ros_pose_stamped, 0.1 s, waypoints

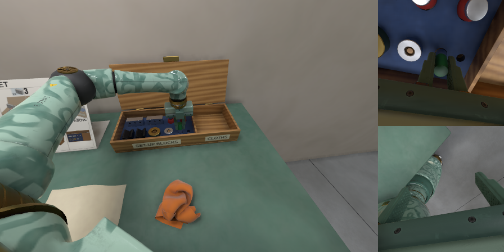R 298 -285 1107, 0 0 -100, 0 -100 0, 110. L 546 270 918, -1 -1 -100, 55 -83 0, 20. Base. Head 26 43. Camera 154 36 1345, 66 32 -68, 43 -90 0
right_pose: {position: {x: 0.2976, y: -0.2853, z: 1.1073}, orientation: {x: -1.000, y: 0.000, z: 0.001, w: 0.000}}
right_gripper: {position: 0.1100}
left_pose: {position: {x: 0.5464, y: 0.2703, z: 0.9180}, orientation: {x: 0.958, y: 0.287, z: -0.004, w: 0.002}}
left_gripper: {position: 0.0199}
base: {forward: 0.0000, left: 0.0000, turn_left: 0.000}
head: {pan: 0.449, tilt: 0.750}

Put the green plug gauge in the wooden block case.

right_pose: {position: {x: 0.2974, y: -0.2851, z: 1.1077}, orientation: {x: -1.000, y: 0.000, z: 0.000, w: 0.000}}
left_pose: {position: {x: 0.5464, y: 0.2703, z: 0.9140}, orientation: {x: 0.959, y: 0.285, z: -0.004, w: -0.001}}
left_gripper: {position: 0.0002}
base: {forward: 0.0002, left: 0.0008, turn_left: 0.000}
head: {pan: 0.446, tilt: 0.749}
